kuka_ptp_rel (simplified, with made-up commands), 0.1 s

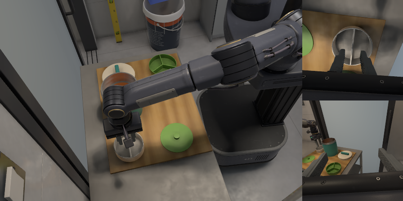R joints 69 -13 -6 144 69 87 29, 292 -272 1122, 85 52 -11, 52 -85 0, 110. L joints 27 60 24 52 137 -70 98, 617 385 865, 0 0 -100, 99 14 0, 32. Torso joints 533. Base. Camera 531 801 1685, -1 -56 -83, -99 10 -6

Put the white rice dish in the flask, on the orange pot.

L: PTP_REL {A1 0.27, A2 0.86, A3 -0.18, A4 0.27, A5 -0.34, A6 1.07, A7 -0.01}
